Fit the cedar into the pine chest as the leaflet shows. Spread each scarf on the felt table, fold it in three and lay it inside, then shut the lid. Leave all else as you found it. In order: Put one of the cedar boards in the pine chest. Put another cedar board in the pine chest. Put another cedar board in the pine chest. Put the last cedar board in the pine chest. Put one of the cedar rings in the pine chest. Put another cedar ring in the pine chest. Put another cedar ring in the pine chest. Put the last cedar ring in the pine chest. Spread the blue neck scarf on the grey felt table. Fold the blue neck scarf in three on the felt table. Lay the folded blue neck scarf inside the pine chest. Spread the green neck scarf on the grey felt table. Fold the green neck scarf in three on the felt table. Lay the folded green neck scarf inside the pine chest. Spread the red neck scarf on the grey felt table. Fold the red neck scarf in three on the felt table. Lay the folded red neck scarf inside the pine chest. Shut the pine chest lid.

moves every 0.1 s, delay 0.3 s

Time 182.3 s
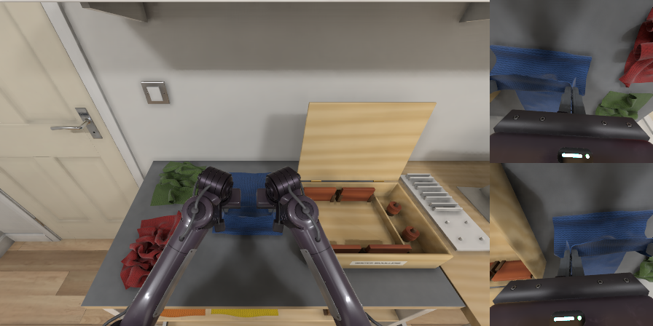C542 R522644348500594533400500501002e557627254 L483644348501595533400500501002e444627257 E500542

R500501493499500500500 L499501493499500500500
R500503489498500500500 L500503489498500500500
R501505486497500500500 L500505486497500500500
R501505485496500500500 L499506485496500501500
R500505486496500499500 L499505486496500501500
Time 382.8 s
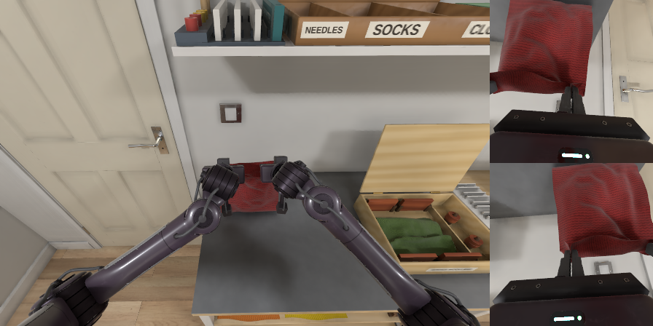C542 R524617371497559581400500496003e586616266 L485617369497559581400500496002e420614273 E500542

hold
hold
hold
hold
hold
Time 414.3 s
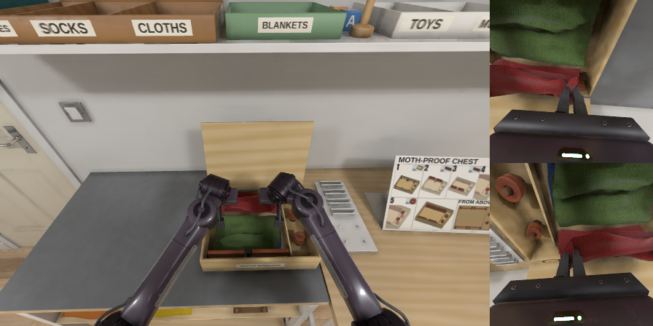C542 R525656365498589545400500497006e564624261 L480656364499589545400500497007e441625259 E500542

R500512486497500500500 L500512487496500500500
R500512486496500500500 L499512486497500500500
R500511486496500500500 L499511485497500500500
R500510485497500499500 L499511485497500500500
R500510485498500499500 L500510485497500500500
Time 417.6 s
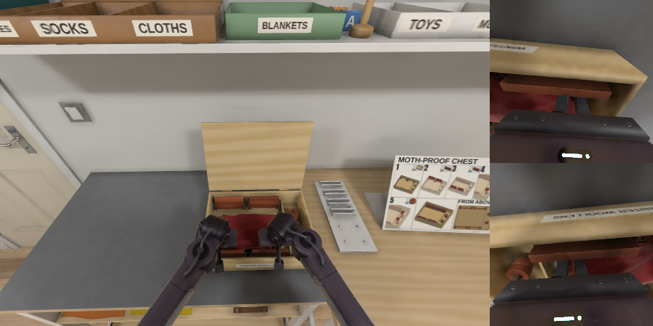C542 R525682338500597526400500498018e566629244 L480682336499597526400500497019e440630241 E500542

R503499500500500500507 L496499500500501500507
R503499500 L496499499
R503499499 L497499499500500500500
R502499499
L499499499
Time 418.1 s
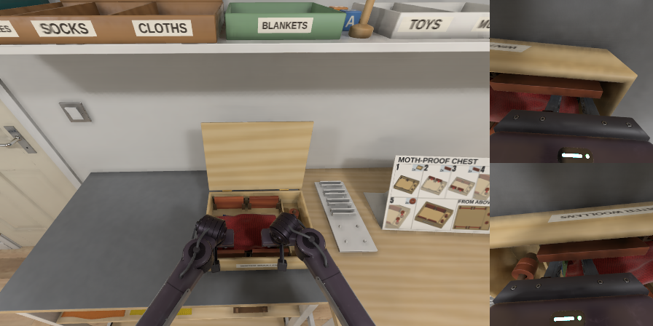C542 R528682338499597526400500498035e566629243 L477682336500597526400500498034e439630240 E500542

R500496499 L499496499
R500492499 L499492499
R500486500502500500500 L500487500502500500500
R500482501504500500500 L500482501504500500500
R500478502506500500500 L500477502505500500500
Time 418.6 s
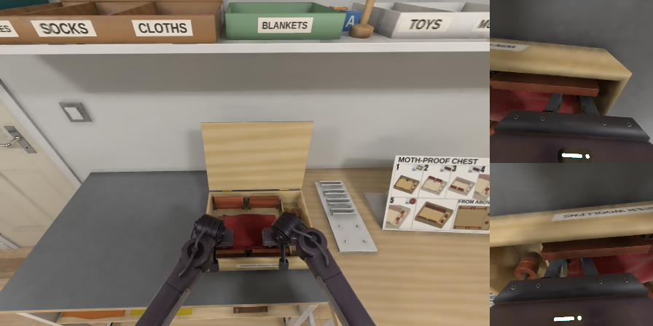C542 R528681337499597526400500498035e566629242 L476681336500597526400500498034e439630239 E500542

R500474502507500500500 L500474503507500500500
R502472504508500500500 L499472504508500500500
R504471505509500500500 L496471504509500501500
R506472505509500500500 L493472505509500501500
R509474505509500500500 L490474505509500500500
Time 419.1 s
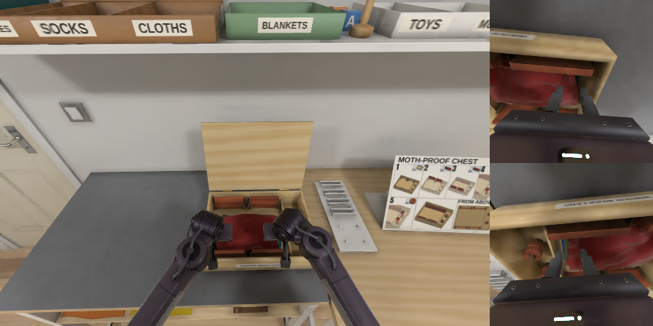C542 R528669339499594535400500498035e568629241 L476669338500594535400500498034e435630239 E500542

R513477504508500500500 L488477504508500500500
R514481503507500500500e511497497 L486481502507500500500
R509489501e507498500 L491489501
R503496500 L497496500
hold
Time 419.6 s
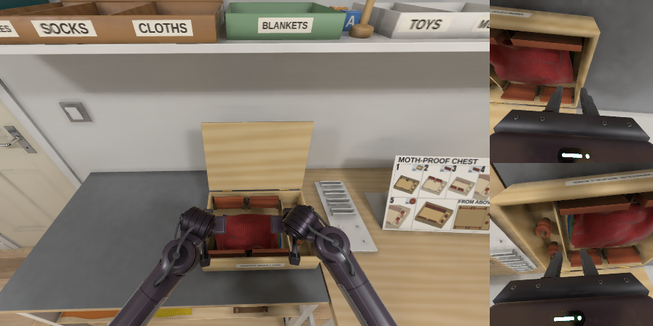C542 R534656342499587550400500498035e575628239 L471656340499587549400500498034e426628239 E500542

hold
L500500499501500500500
hold
R500497499 L500497498
R500492499e500493501 L500492499e502493501
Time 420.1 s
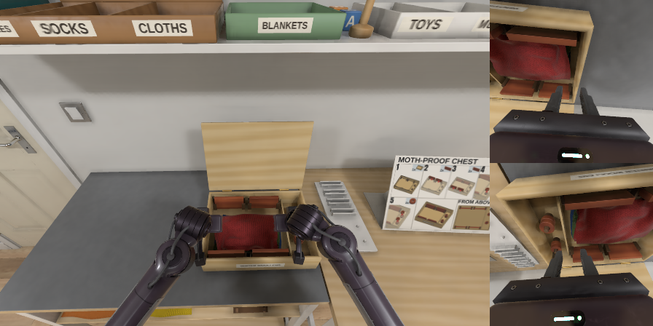C542 R535654342499586551400500498035e577628238 L470654341499586551400500498034e425628238 E500542

R500485499e501484501 L500485499e502485501
R500479499e499480501 L500479499e502480501
R500474499e495481501 L500474499e502480503
R500474499e495481501 L500474499e502480503
R500478499e498480501 L500478499e502480502
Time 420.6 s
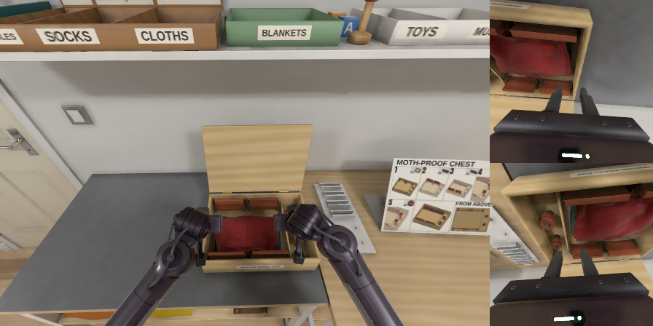C542 R535653342499586551400500498035e577628238 L470653341499586552400500498034e424628238 E500542

R500480499e501479501 L500480499e501480501
R500479499e501479501 L500479499e501480501
R500479499e500479501 L500479499e502480501
R499478499e499480501 L500479498e502480501
R499479499e499480502 L500479498e501480501
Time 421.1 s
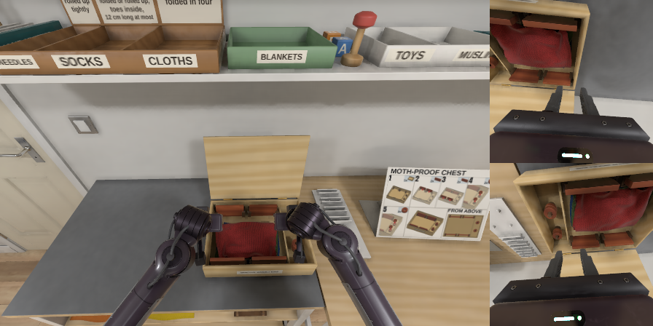C542 R535652342499586551400501498035e576629238 L470652341499586552400500498034e424629238 E500542

R500482499e503479502 L500482499e501480500
R501489499e507481502 L500489499e502483499
Le502492500
L500500499
hold
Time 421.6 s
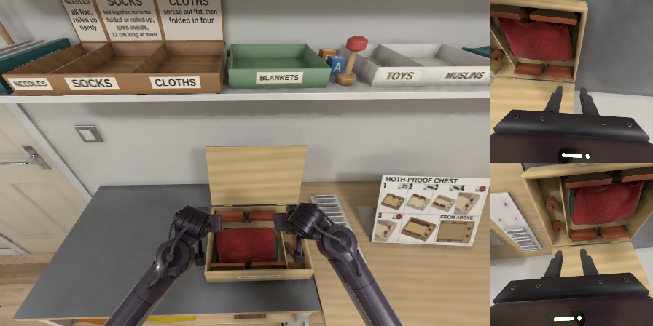C542 R535653342499586551400501498035e576629238 L470653341499586552400500498034e424629238 E500542

hold
hold
R500496502501497498500 L496498496500500500503
R500493506501494496503 L491499494500499500510
R500489510502491494500 L486500492499499500500
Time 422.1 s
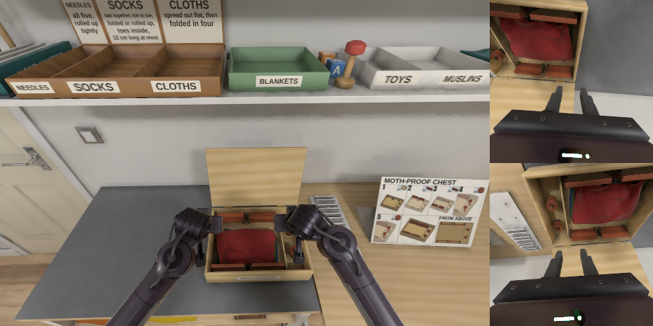C542 R535654342499586551400500498035e577628238 L470654341499586552400500498034e424628237 E500542

R500486513502489492505 L483501490499499500516
R500485515502488490500 L482501489
R500485515502488490507 L481501489500499500510
R500484515502487490500 L481500489500498500500
R500484515502487491500 L482500489499498500506
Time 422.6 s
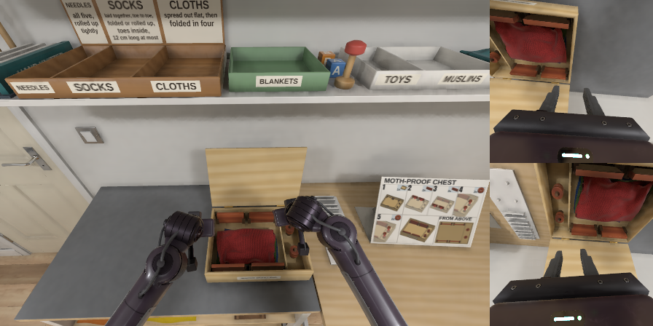C542 R535649348500584554402511483039e576627243 L463655337498586551400500497050e424628232 E500542

R500485515502488491500 L482501489
R501485515502488491504 L481501489500499500506
R500485514502488491500 L481501489500499500500
R500484514502488490500 L482500489499499500506
R500484515502487490500 L482500489499498500500
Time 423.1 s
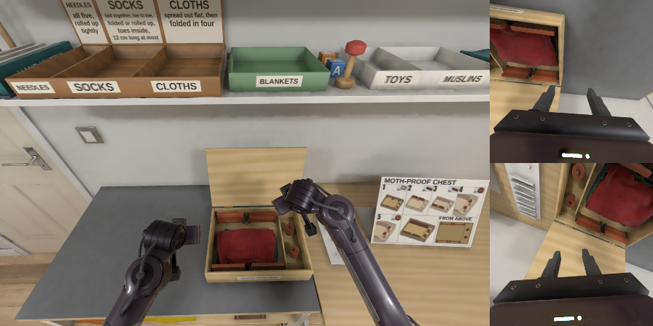C542 R535640358503582558414531459046e574625255 L452655331497587550400500494069e429628219 E500542

R500485515502487491504 L482500489500498501507
R500485515502488491500 L482501489
R500485515503488491500 L481501489499499500506
R500485515503487491500 L481501489
R501487515502487490504 L482501489499499500506
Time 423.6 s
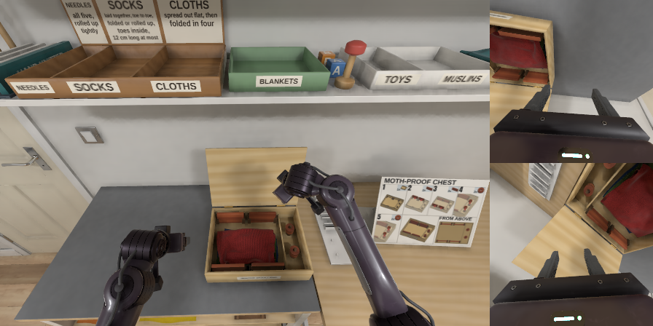C542 R535633366503579561431546444050e573622263 L443656326496587549400500492082e435628212 E500542

R501488516502488490500 L482500489500498500500
R500489515502489491500 L483500490
R500493509501493495500 L489500493e507500501
L496500497e493502502
hold
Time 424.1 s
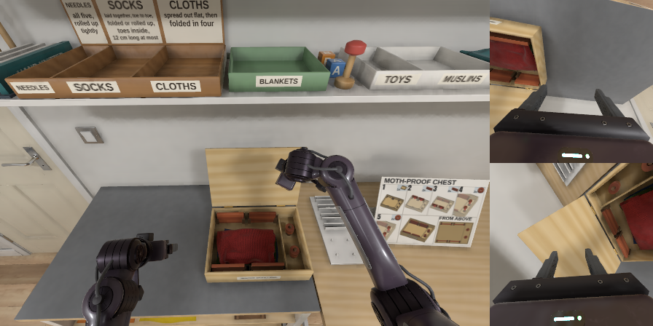C542 R535626376502576565458560432054e576615274 L432657320495588548401500490094e453626207 E500542

L499500499499500500507
R500497505501496497500 L494500496e500502505
R500494514502491493500 L488500492500499500500e509501506
R500494513501492494500 L489500492e510501506
R500497505 Le501502506
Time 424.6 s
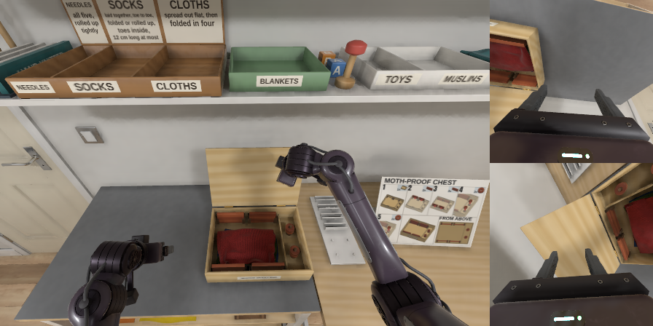C542 R535625377502576565461561431054e576614275 L431657320495588547401500490094e452626207 E500542

hold
Le489503505
R500497503501497498504 L495500496500499500506
R500496513502492494500 L487500493499499500500e507502511
R500497515502491493500 L488501493e511502513
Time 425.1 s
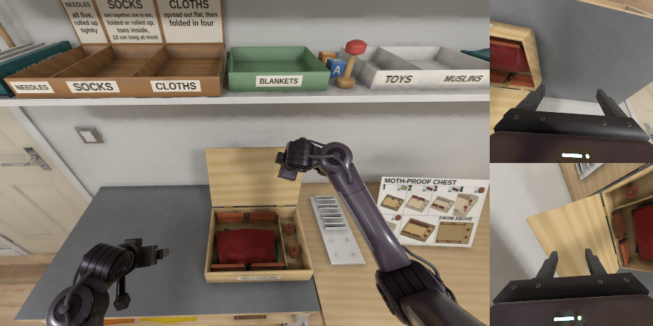C542 R535624381501575566471564428054e578610279 L427657317495588547401500489101e453626208 E500542

R501499508 L494500496e500503509
Le492503505
R500497502500497498500 L498499497500500500503
R499496511501492494500 L494500495
R500496517502490493500 L493500495500499500500
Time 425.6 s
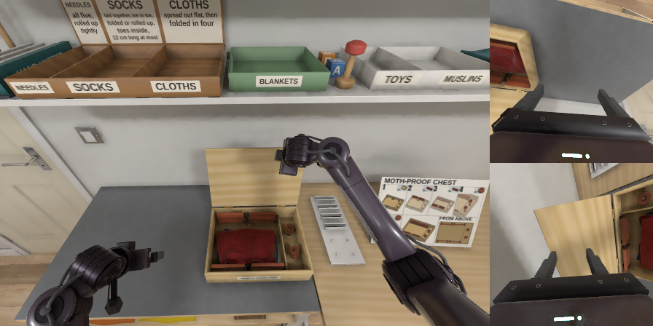C542 R535623386500574568483567427058e581606282 L423657315494588547401500488107e452628211 E500542

R501497516502492494500
R501498510501495496503
R500498503
hold
hold
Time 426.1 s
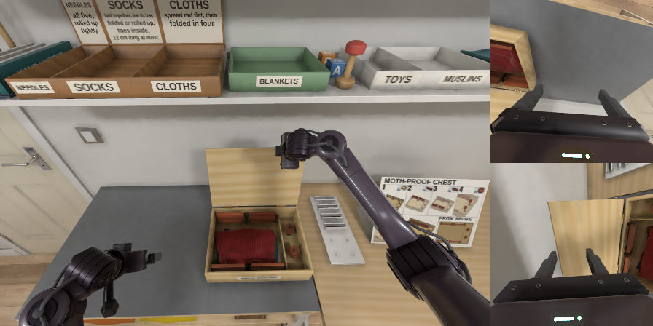C542 R535622394498572569500569428058e583601286 L421658314494588546401500487110e454628212 E500542

hold
hold
hold
R500502502
R500504504
R500507507
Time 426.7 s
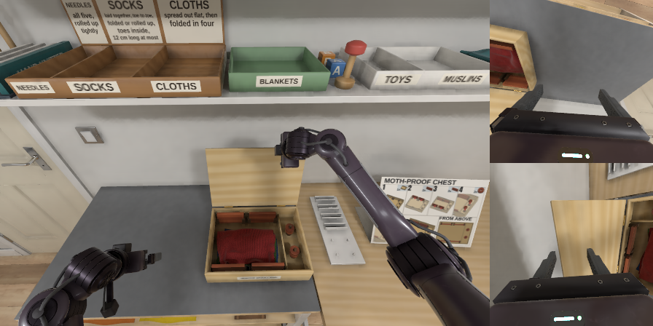C542 R535622394498572569501569428061e583600287 L421658314494588546401500487110e454628213 E500542

R500509509
R499510510
R500509510
R500510510
R500510509
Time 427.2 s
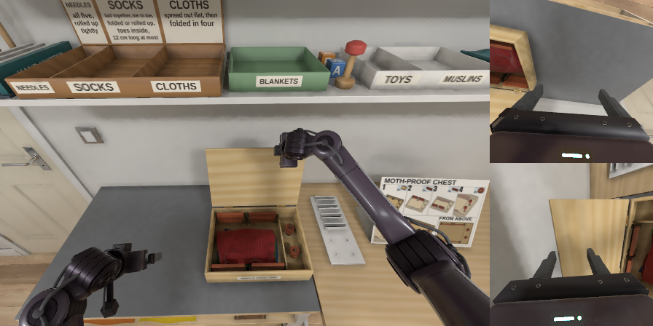C542 R535625398498572569501569428061e582598288 L421658314494588546401500487110e454628213 E500542

R499508507
R499505505
hold
hold
hold
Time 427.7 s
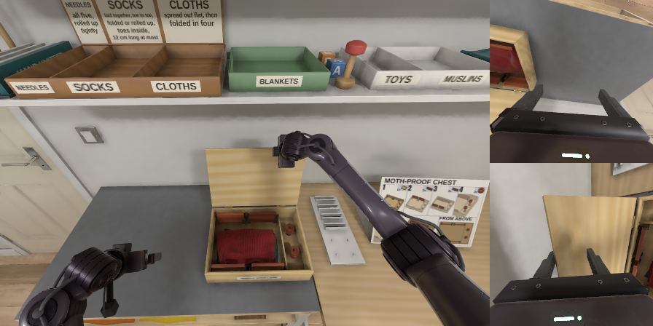C542 R535631404498572569501569428061e580597290 L421658314494588546401500487110e454628212 E500542

hold
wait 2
R500498496
R500497493501499500496
R501496490
R501496488501500500493
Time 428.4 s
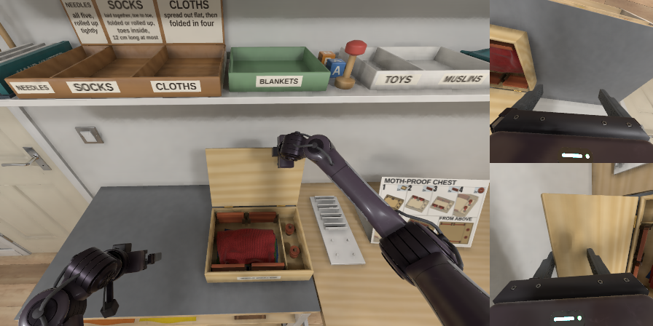C542 R534632404498572569501569428061e580596290 L421658314494588546401500487110e454628212 E500542

R501497485
R500497484501500500496
R500496482502500500500
R501495481502500500495
R500495479502500500500
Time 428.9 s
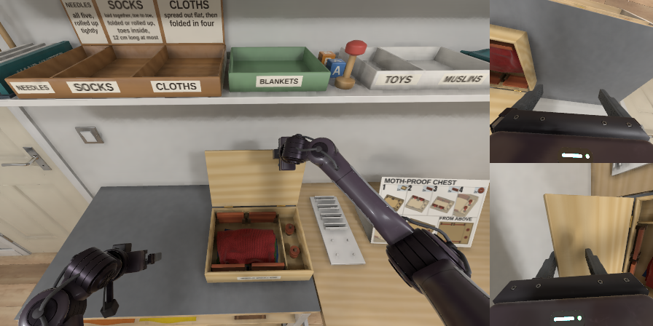C542 R535630399498571570501570429054e583599287 L421658314494588546401500487110e454628212 E500542

R500496477502500500496
R500497476502500500500
R501498476502500500497
R501499476502500500500
R500500476502500500497
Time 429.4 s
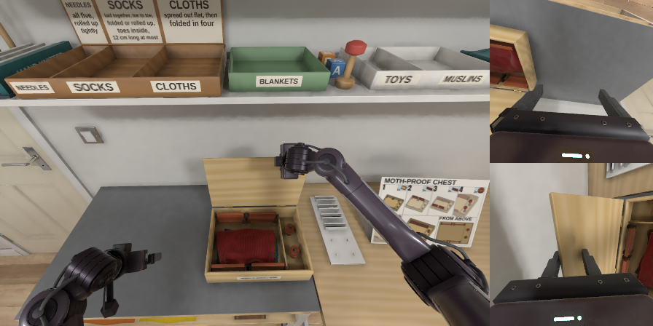C542 R535628388498568573501573432041e591603279 L421658314494588546401500487110e454628213 E500542

R500502477502500500500
R500503477502500500496
R500503477503500500500
R500504477
R501505477502500500500
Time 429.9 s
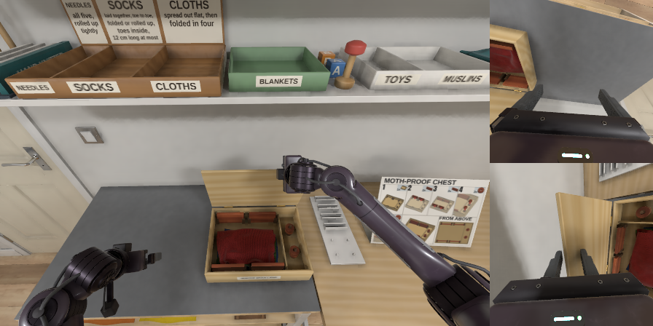C542 R535628376498566575501575434035e597604273 L421658314494588546401500487110e454628213 E500542

R501505477502500500497
R501507477502500500500
R500508478502500500500
R500508479502500500500
R499509479502500500497
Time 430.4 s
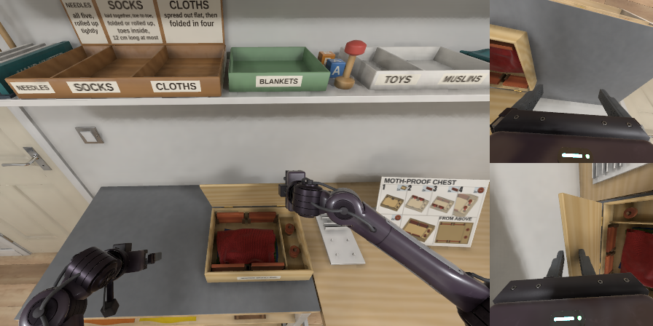C542 R536631364498562578501578438028e606602265 L421658314494588546401500487110e454628213 E500542

R499510479502500500500
R500511479502500500500
R500511480502500500500
R500512480502500500500
R500513480503500500500
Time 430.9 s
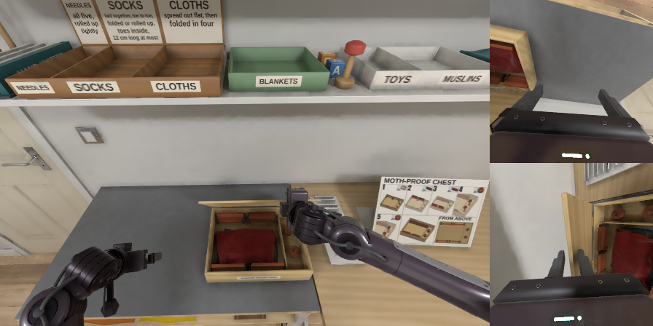C542 R535637353498560580501580440026e613595261 L421658314494588546401500487110e454628213 E500542

R500513481
R500514482502500500500
R500515482
R500515482
R500516483501501500500
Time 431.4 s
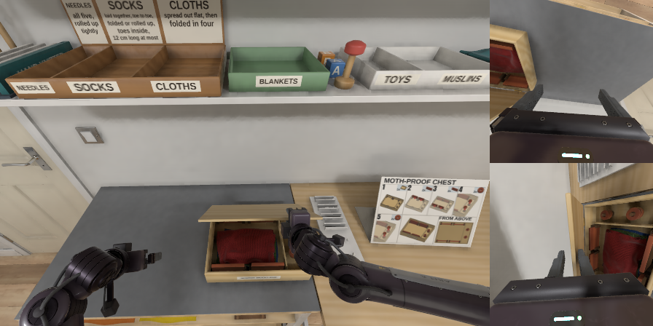C542 R536644342497557582501582443026e616590263 L421658314494588546401500487110e454628213 E500542

R500517483
R500517484502500500500e493508503
R500518486
R500519487
R499520488
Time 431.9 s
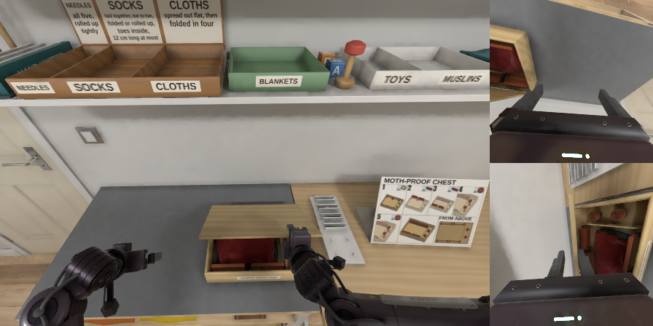C542 R536653333498556583501583444026e613594264 L421658314494588546401500487110e454628213 E500542

R499520489501500500500
R500520489
R500521490501500500500
R500521490
R500520491
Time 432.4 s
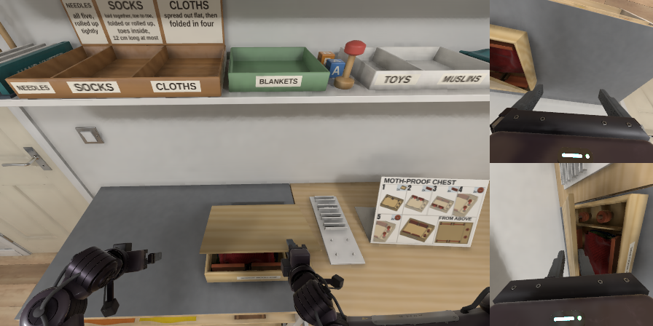C542 R536664327498554584501584446026e609600263 L421658315494588546401500487110e454628213 E500542

R500520492e493507500
R500518493e493507501
R500516494e494506499 Le501502505
R500515494
R499513495
